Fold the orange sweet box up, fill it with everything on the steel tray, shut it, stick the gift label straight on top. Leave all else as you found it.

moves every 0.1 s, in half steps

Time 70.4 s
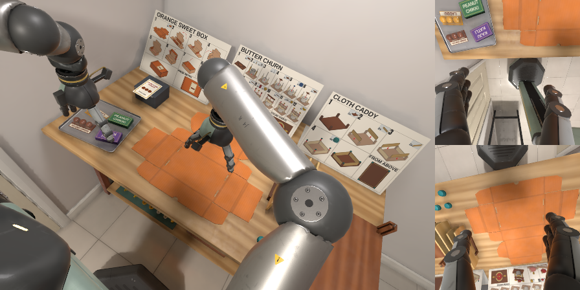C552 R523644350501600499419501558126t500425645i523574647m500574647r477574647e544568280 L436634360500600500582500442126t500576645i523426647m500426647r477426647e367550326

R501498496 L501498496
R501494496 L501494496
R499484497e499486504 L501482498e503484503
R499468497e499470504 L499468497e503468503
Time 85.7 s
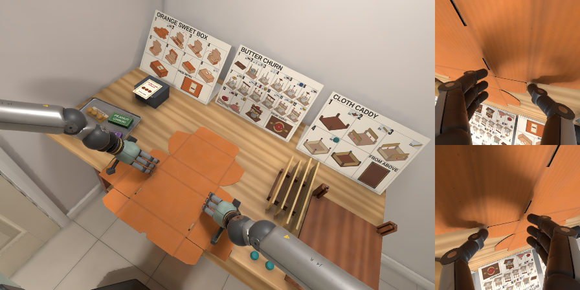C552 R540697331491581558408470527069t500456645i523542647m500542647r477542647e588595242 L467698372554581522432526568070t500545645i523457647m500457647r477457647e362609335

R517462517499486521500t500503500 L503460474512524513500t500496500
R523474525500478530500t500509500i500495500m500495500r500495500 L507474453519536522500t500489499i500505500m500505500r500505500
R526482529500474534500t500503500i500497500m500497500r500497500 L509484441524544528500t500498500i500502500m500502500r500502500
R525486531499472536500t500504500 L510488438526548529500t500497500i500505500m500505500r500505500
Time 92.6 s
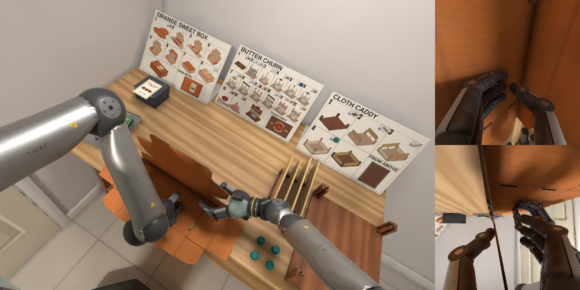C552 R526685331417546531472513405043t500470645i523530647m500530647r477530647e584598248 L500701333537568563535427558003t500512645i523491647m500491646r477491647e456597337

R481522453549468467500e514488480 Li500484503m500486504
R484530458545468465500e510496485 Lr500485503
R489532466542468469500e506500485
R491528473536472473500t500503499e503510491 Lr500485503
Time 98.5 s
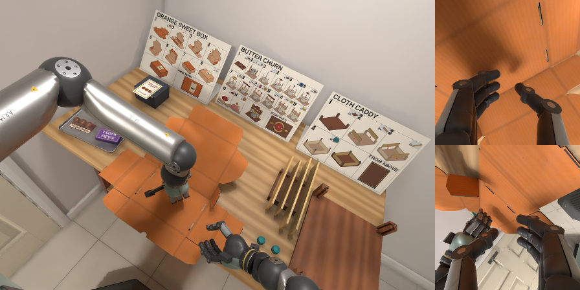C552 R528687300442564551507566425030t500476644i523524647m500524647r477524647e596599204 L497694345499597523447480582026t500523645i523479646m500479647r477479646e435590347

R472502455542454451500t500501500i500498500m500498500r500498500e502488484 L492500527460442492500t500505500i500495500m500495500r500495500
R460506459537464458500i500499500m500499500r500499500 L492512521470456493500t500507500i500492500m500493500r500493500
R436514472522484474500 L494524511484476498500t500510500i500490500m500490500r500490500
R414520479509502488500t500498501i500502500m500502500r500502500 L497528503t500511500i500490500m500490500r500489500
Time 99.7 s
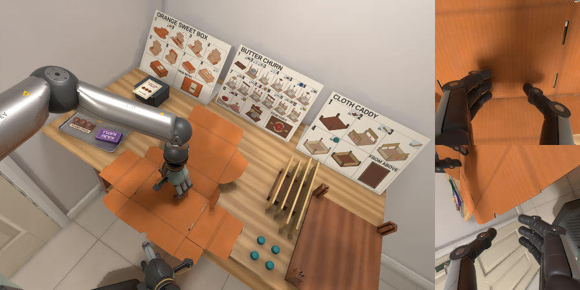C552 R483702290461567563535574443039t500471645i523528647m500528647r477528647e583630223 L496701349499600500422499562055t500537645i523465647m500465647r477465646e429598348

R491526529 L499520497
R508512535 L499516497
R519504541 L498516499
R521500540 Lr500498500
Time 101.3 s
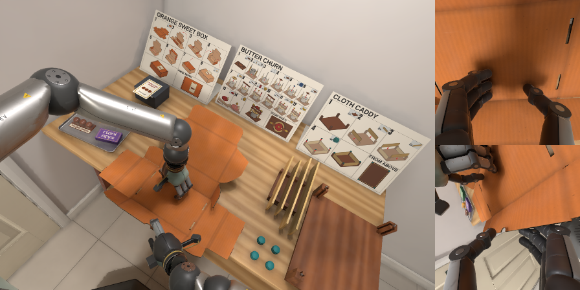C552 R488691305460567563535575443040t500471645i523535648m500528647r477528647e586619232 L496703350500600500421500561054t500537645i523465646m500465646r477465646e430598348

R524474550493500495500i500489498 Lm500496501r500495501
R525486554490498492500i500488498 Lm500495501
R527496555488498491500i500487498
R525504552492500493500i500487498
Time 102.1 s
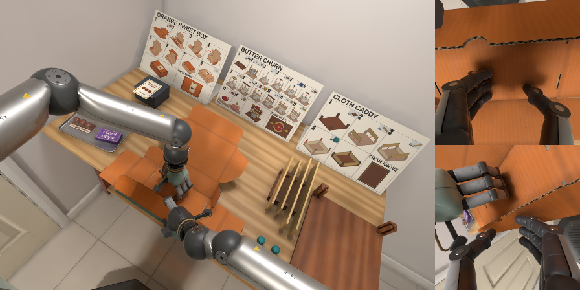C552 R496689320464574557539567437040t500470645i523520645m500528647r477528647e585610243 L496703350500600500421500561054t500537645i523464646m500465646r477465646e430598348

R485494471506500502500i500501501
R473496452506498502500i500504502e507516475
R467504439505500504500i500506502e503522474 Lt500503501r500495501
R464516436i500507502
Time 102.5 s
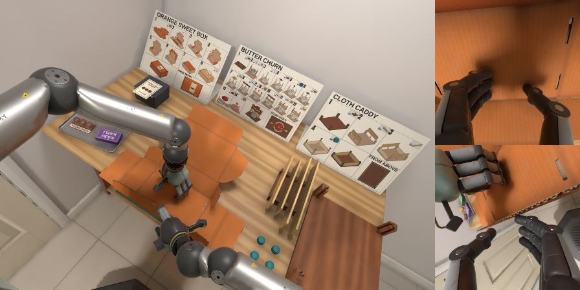C552 R490688310463571560537571440040t500470645i523522646m500528647r477528647e586613238 L496702350501600500421501561054t500536645i523464647m500465647r477464647e430598348

R469522446i500506501
R481516470 Li500495501m500494501
Lt500504501
hold
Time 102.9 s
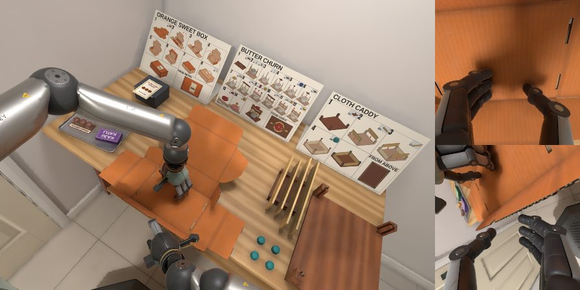C552 R486691303463570560537571440040t500470645i523528647m500528647r477528647e585618235 L496702350500600500421500561054t500537645i523465647m500465647r477464647e430598348

Lm500494500r500495500
R503496493 L496518494r500494500
R513490471 L496498494t500505500i500494500m500493500
R526484452t500499500m500501500r500501500 L493476495t500506500i500492500m500494500r500494500
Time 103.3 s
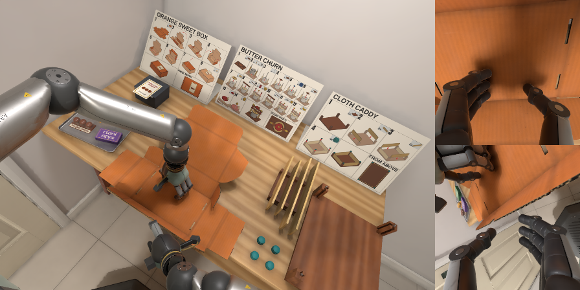C552 R488690300463571560537571440040t500470645i523528647m500528647r477528647e587617232 L496702349500600500421500562060t500538646i523463647m500460647r477460647e430598348

R545484446 L493456495t500504500i500495500m500499500r500498500
R562488448501502498500i500501500 L489446494i500499500r500500499
R572492454 L486452493t500500499i500502500m500502500r500502500
R577496458500502500500t500499500i500502500m500501500r500501500e522454401 L485456494501504498500t500502500i500500499m500500499r500499500e485464505
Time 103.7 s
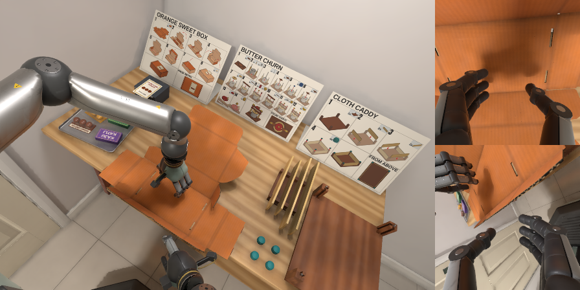C552 R501687290464571561537571440041t500470645i523528647m500529647r477529647e593611212 L494692349500600500422500562065t500542645i523459647m500459647r477459647e426593349

R577496458500502500500e513454402 L478464492500512494500m500499500r500499500e469466508
R579496461502500501500t500499500e505454401 L470472484499524487500t500503500i500498500m500498500r500498500e438478511
R575500466504492500500 L456482475500542477500t500504500i500497500m500497500r500497500
R570504477507480498500 L447488470500556466500t500502500r500498500
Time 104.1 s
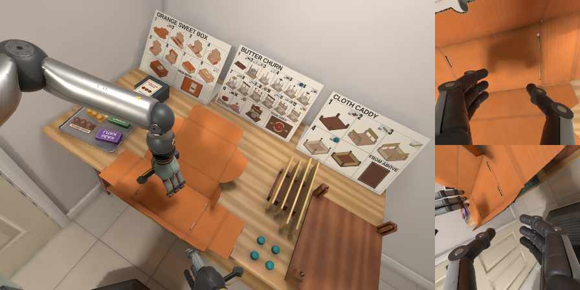C552 R518687282462569561537572441043t500469645i523530647m500529647r477529647e594601190 L488686345510600500435507576069t500544645i523458647m500458647r477457647e413587351

R567514491511462500500 L444492466499562461500t500505500i500495500m500495500r500495500
R563518504515450501500 L444494466501564462500t500502500i500498500m500498500r500498500
R557518508515450501500 L446496467501564464500t500505500i500495500m500495500r500495500
R544514508513458500500 L448496468499564463500t500502500i500498500m500498500r500498500
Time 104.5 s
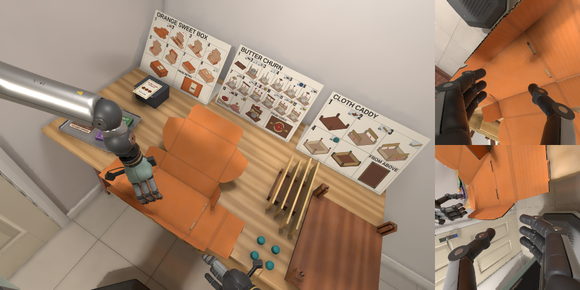C552 R532690281443564552553577463043t500469645i523530647m500529647r477529647e594598187 L477685338535593489481518596075t500547645i523454647m500454647r477454647e382590348

R524508505508474501500 L448496468499564461500t500505500i500495500m500495500r500495500e399508461
R508502501 L447500470501560464500t500502500i500498500m500498500r500498500e423508465
R501500498502496501500 L460516476500548470500t500505500i500495500m500495500r500496500e455512477
R499500497 L476538485499532478500t500505500i500495500m500495500r500496500
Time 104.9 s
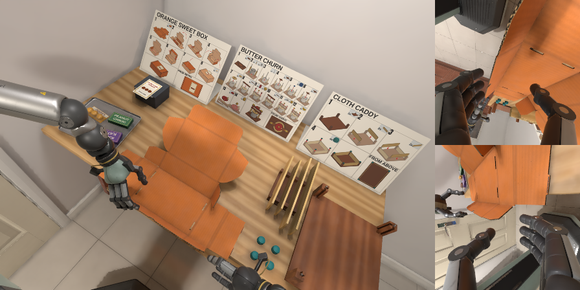C552 R535691282437561548556579473043t500469645i523530647m500529647r477529647e595598189 L467686331549582471528517595083t500551645i523450647m500450647r477450647e365592340

L492556499500516489500i500496500m500496500r500496500
L503562510
L508556512
L507544509499496502500
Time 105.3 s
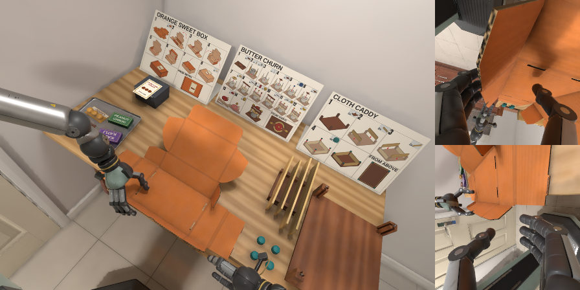C552 R535691282437561548556579473043t500469645i523530647m500529647r477529647e595598189 L467698332550580467535516592090t500554645i523447647m500447647r477447647e369598341

L505530504499492504500
L506518500497486503500
L508516496491478507500t500503500
L512514496485472512500t500504500
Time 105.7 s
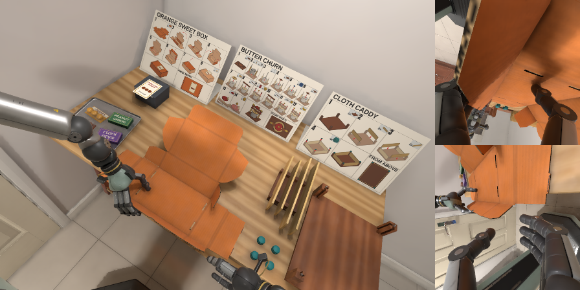C552 R535691281437561548556579474043t500469645i523530647m500529647r477529647e595598189 L469700333552580471525517595088t500552645i523447647m500447647r477446647e369600342

L514512497482466515500t500505500
L515512495481464516500t500507500
L515512495481464516500t500508500
L513512494482466515500t500509500e522508508
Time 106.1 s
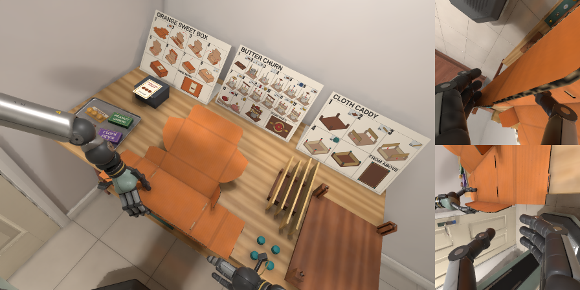C552 R535691282437561548556579474043t500469645i523530647m500529647r477529647e595598190 L473699333552583479498526597087t500551645i523447647m500447647r477445647e371601342

L506514496486480510500t500510500r500502500e519504507
Lt500510500e513504505
Lt500510500
Lt500510500r500502500
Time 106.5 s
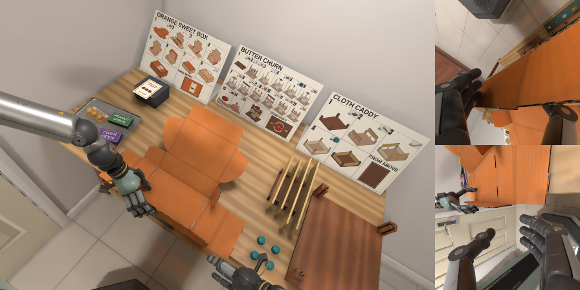C552 R535691281437561548556579474043t500469645i523530647m500529647r477529647e595598190 L474699333551584481490528595088t500553645i523447647m500447647r477445647e372600343

R488494504 Lt500511500r500502500
R448484513 Lr500502500
R417478522 Lt500511499
R415488534500498500500e506512560 Lt500512499r500502500
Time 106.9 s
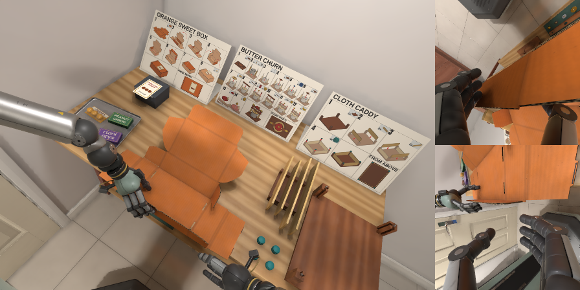C552 R525689284437561548556579474043t500469645i523530647m500529647r477529647e595599193 L474699333551584481490528596089t500554645i523447647m500447647r477446646e372600343

R435500544
R472506553
R499506559 Lt500512499
R514500567 Lt500513498
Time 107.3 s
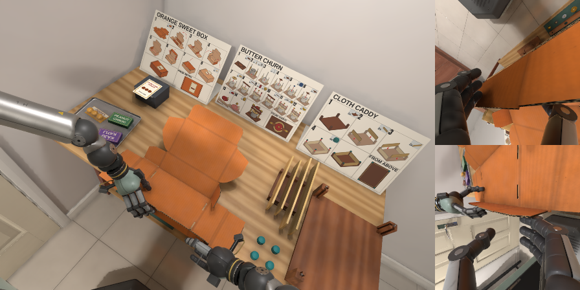C552 R518690295436561547556579474043t500469645i523530647m500529647r477529647e595602207 L474699333551584481490528596089t500554645i523447647m500447647r477446646e372600343

R515496574
R506496581 Lt500513498r500501500
R495496583 Lr500499500
R488494579 Lt500512499
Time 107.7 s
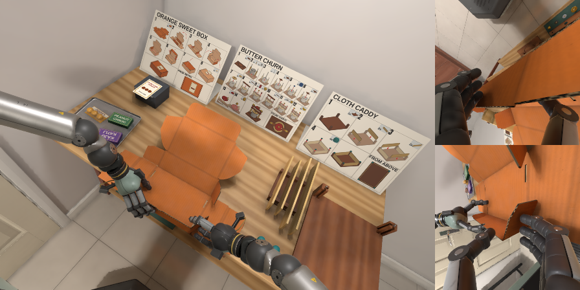C552 R519689312436561547556579474043t500469645i523530647m500529647r477529647e594604220 L475699333551584481489528595091t500556645i523447647m500447647r477447646e372600343

R478494571
R460494551
R441496527e485504546
R436500500e490506528
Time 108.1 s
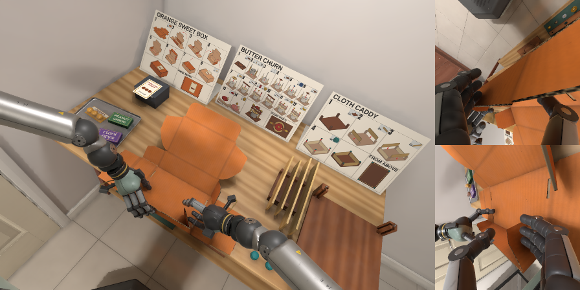C552 R512688323436561547556579474043t500469645i523530647m500530647r477531647e590605232 L475699333551584481490528596092t500556645i523447647m500447647r477446646e372600343

R442498483r500498499e494510511
R464492482
R492480486 Lr500501501
R520458482r500496499 Lt500511499
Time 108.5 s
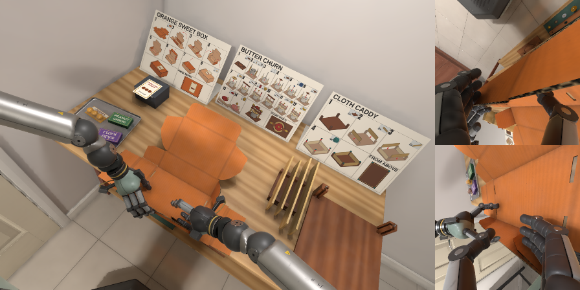C552 R504686320437561547557578475043t500469645i523530647m500530647r477533647e590606233 L474699333551584481491527596092t500556645i523447647m500447647r477444646e372600343

R550446468r500495499 Lr500503501
R582458447 Lt500510499r500501501
R585480442r500498500 Lt500500501i500502500m500501500r500502500
R551494466r500500501 Lt500494500i500503500m500503500r500503500
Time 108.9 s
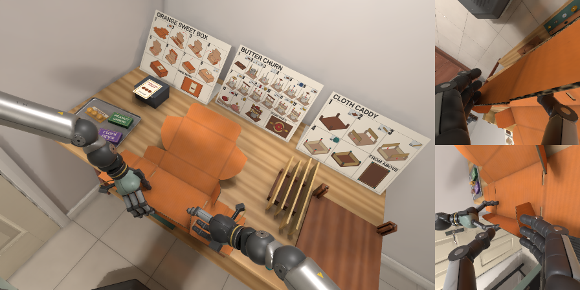C552 R519678310437561547556579474043t500469645i523530647m500530647r477528646e595598216 L475699333551584481490527596091t500556645i523447647m500447647r477444647e372600343

Rr500501501 Lt500490500i500505500m500505500r500506500
hold
Rr500501500 Lt500494500
Lt500497501
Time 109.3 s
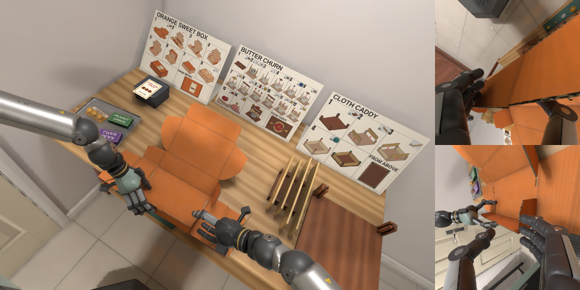C552 R521678310436561547556579474043t500469645i523530647m500530647r477529647e595598215 L474699334551584481489528595081t500550644i523451647m500451647r477444646e372600343

Li500501500m500501500
Lt500499501
R504500501499500497500
R538504518496498494500 Lt500499501
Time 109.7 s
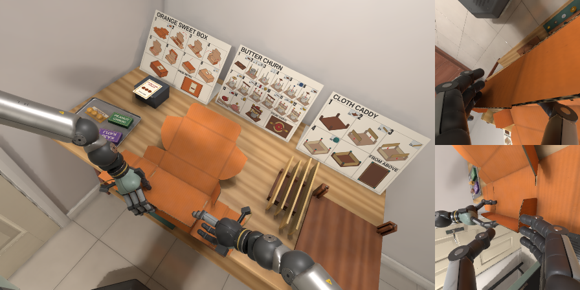C552 R521678309437562547557578474043t500469645i523530647m500530647r477530647e595598215 L475699334551584481489528595082t500551645i523452647m500452647r477445647e372600343

R576510537492498488500 Lr500503500
R597514544488498485500e497476544
R598514547488496485500e492472550 Lt500499500
R593514549490496486500
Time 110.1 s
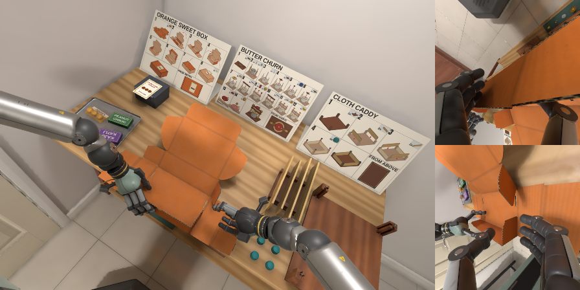C552 R540681318442570541564571470043t500469645i523530647m500530647r477530647e595593222 L475699334551584481489528595082t500551645i523452647m500452647r477446646e372601343

R589518554490498486500 Lm500499500
R571528561493500489500 Lt500500501
R555536570 Li500499500
R537550561
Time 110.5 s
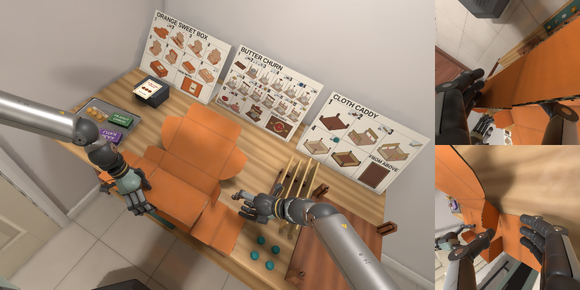C552 R557687332446576536569564467043t500469645i523530647m500530647r477530647e590594237 L475699334551584481489528595083t500552644i523452647m500451647r477446646e372600343

R522554544501500498500
R512552526
R505544510
R496526492
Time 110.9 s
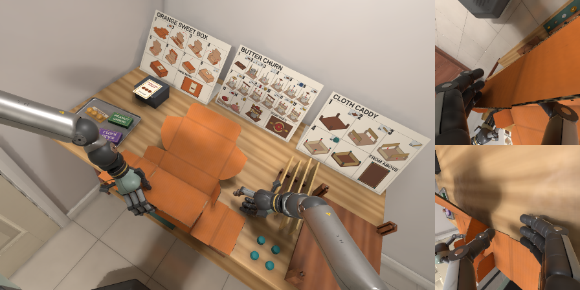C552 R560698338446576536569564468043t500469645i523530647m500530647r477530647e585601247 L475699334551584481489528595083t500551644i523451647m500451647r477446646e372600343

R492512482
R488506474
R485504471m500501500r500503501
R488498476r500505501
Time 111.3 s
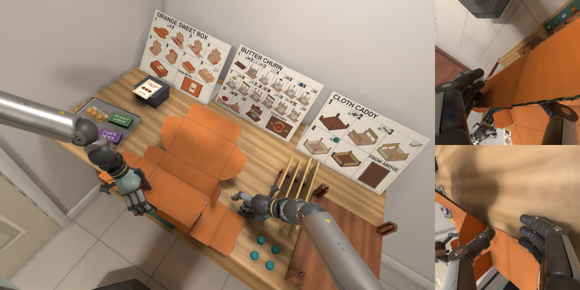C552 R558699334447576537570564468042t500469645i523530647m500529647r477527646e587601243 L474699334551584481489528595083t500551644i523451647m500451647r477446646e372600343

R489488483
R490468488r500505501
R493452489
R496462492r500501500
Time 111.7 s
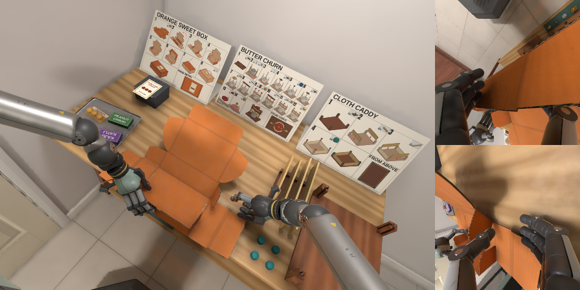C552 R557693332447576537570564468043t500469645i523530647m500530647r477532647e589597239 L474699334551584481490528595082t500550644i523451647m500451647r477446646e372600343

R500484496r500499500
Rr500498500
hold
R497500497500504500500t500499500
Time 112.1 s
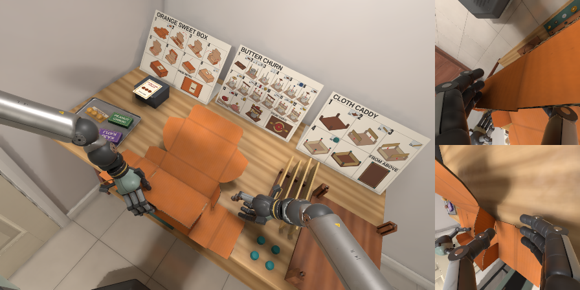C552 R557691331447576537570564468043t500469645i523530647m500530647r477531647e590596238 L474699334551584481490528595082t500550644i523451647m500451647r477446646e372600343

R486504469495534502500e518518440 L496516492491498501500
R476506438492568504500e530528390 L496518492491496501500
R471504417490586503500t500499500i500501500m500501500e526524379
R467502415490590503500 L496518492490496503500
